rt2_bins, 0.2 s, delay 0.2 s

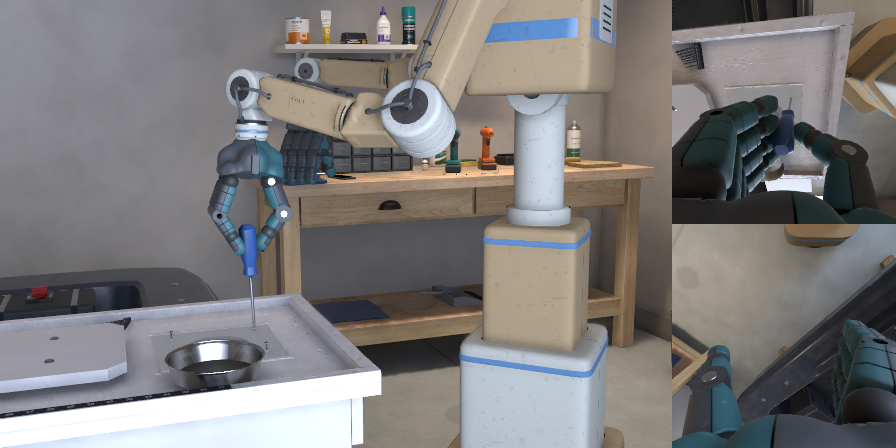R 662 -242 236, 0 0 -100, 0 100 0, 156, tips 0 -96 181, 43 93 184, 14 93 184, -14 93 184, -43 93 184. L 440 402 177, 4 7 -100, -74 -67 -8, 19, tips 0 27 179, 43 -19 184, 14 -19 184, -14 -19 184, -43 -19 184. Camera -326 1503 415, 46 -87 -16, -89 -47 -2

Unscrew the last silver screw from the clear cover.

0 128 128 128 128 128 128 0 128 128 128 128 128 128 128 128 128 128 128 128 128 128 128 127 126 128 127 127 41 248 128 128 128 128 128 128 128 128 128 128 128 128 128 128 128
